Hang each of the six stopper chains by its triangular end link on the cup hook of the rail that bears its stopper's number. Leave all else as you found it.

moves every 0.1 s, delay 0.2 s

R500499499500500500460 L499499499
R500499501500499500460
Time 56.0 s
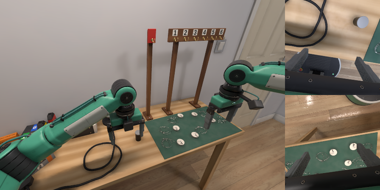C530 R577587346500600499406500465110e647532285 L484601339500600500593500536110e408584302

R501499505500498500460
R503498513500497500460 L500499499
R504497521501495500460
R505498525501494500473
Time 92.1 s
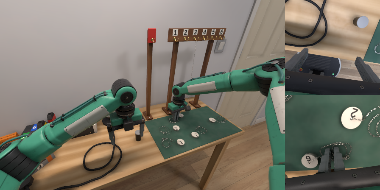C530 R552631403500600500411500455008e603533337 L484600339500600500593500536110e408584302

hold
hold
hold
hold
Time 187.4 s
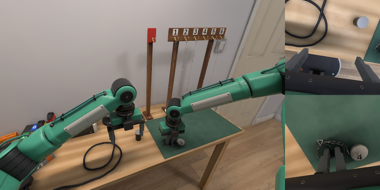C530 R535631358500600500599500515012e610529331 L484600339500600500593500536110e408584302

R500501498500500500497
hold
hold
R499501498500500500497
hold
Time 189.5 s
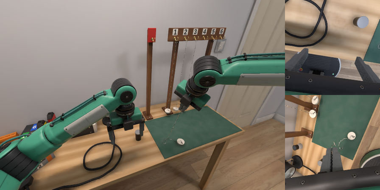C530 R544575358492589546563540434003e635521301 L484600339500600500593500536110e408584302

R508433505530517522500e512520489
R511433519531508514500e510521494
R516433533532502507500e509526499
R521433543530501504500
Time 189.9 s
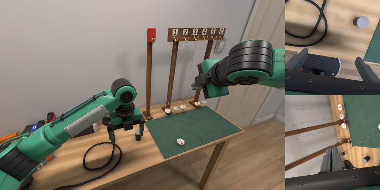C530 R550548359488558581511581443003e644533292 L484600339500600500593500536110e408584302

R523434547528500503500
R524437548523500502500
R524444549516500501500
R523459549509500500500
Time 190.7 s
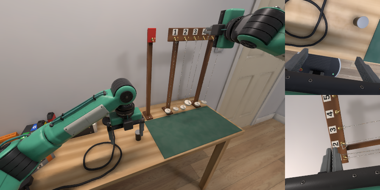C530 R568503396486504599499600496003e645536292 L484600339500600500593500536110e408584302

R519499542e491489511
R513500528e493493509
R506500513e495495505
R502499504e497497503
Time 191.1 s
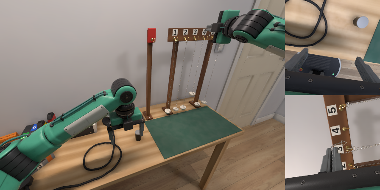C530 R577502416486503599499600497003e642532296 L484600339500600500593500536110e408584302

hold
hold
hold
hold
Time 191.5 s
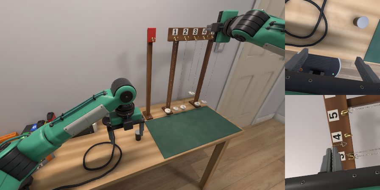C530 R579502420486503599500600497003e641531297 L484600339500600500593500536110e408584302

hold
hold
hold
hold
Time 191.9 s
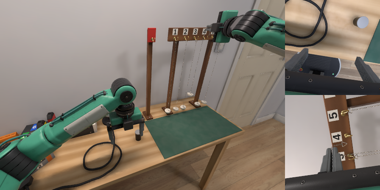C530 R579502420486503599500600497003e641531297 L484600339500600500593500536110e408584302

hold
hold
hold
hold
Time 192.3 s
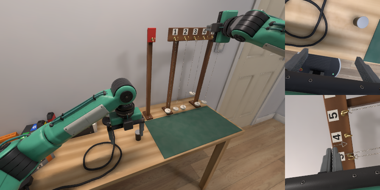C530 R579502420486503599500600497003e641531297 L484600339500600500593500536110e408584302

hold
hold
R500496506
R500494513
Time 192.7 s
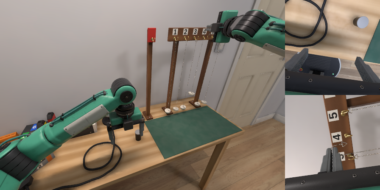C530 R579502420486503599500600497003e641531297 L484600339500600500593500536110e408584302

R499496516
R500499515
R500503509
R499506503
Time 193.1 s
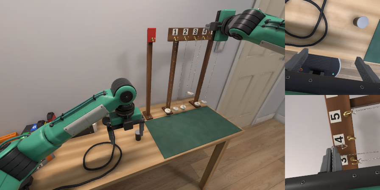C530 R579501425486503599500600497003e639527298 L484600339500600500593500536110e408584302

R499506499
R500503497
R502501495
R502499493
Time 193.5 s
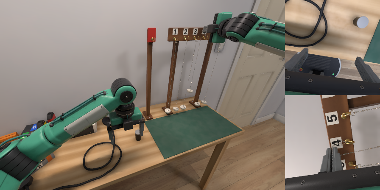C530 R579504428486503599500600497003e638527300 L484600339500600500593500536110e408584302

R502498492
R502498491
R502499492
R502501494
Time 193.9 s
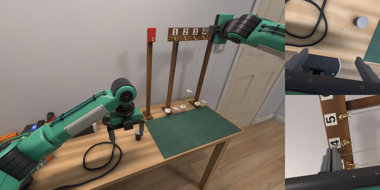C530 R580504426486503599500600497003e639529299 L484600339500600500593500536110e408584302

R501504495
R500508495
R500513496
R500518498
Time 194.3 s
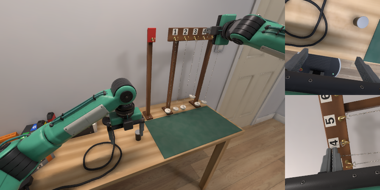C530 R581505424486503599500600497003e641531298 L484600339500600500593500536110e408584302

R499523499
R499526500
R499526500
R499522500
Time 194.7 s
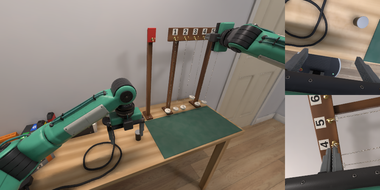C530 R581513423486503599500600497003e643536297 L484600339500600500593500536110e408584302

R498514500
R498508500
hold
hold
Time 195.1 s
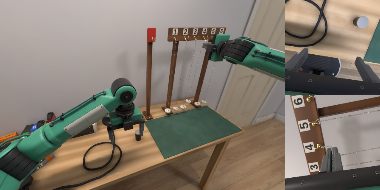C530 R581523424486503599500600497003e644541298 L484600339500600500593500536110e408584302

hold
hold
hold
hold
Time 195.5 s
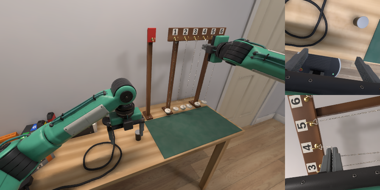C530 R581524424486503599500600497003e644542298 L484600339500600500593500536110e408584302

hold
hold
hold
hold
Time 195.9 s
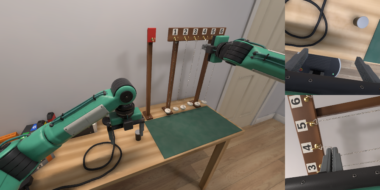C530 R581524424486503599500600497003e644542298 L484600339500600500593500536110e408584302

hold
hold
hold
hold
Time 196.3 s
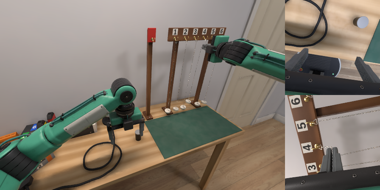C530 R581524424486503599500600497003e644542298 L484600339500600500593500536110e408584302

hold
hold
hold
hold
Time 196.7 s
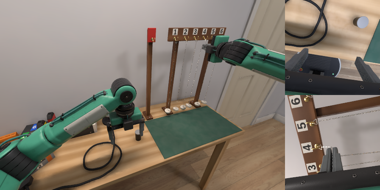C530 R581524424486503599500600497003e644542298 L484600339500600500593500536110e408584302

hold
hold
hold
hold
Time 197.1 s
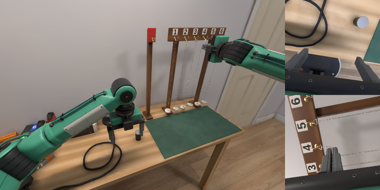C530 R581524424486503599500600497003e644542298 L484600339500600500593500536110e408584302

hold
hold
hold
hold
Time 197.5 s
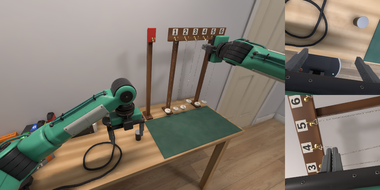C530 R581524424486503599500600497003e644542298 L484600339500600500593500536110e408584302

hold
hold
hold
hold
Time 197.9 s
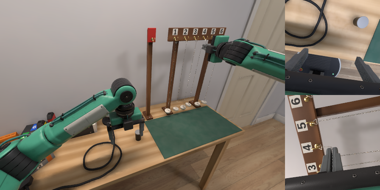C530 R581524424486503599500600497003e644542298 L484600339500600500593500536110e408584302

hold
hold
hold
hold
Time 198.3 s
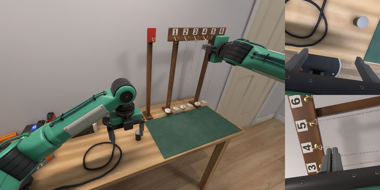C530 R581524424486503599500600497003e644542298 L484600339500600500593500536110e408584302

hold
hold
hold
hold
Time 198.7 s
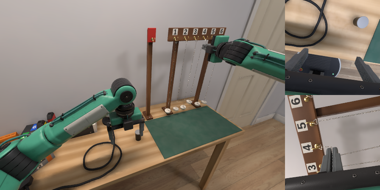C530 R581524424486503599500600497003e644542298 L484600339500600500593500536110e408584302

hold
R500499498500500500522
R501499496
R501498494
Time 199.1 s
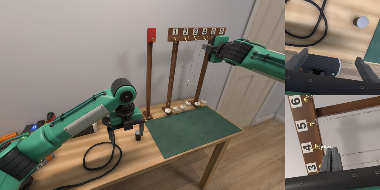C530 R581524424486503599500600497003e644542298 L484600339500600500593500536110e408584302

R502498492
R505502485
R511507476501501500540
R518513466501501500540
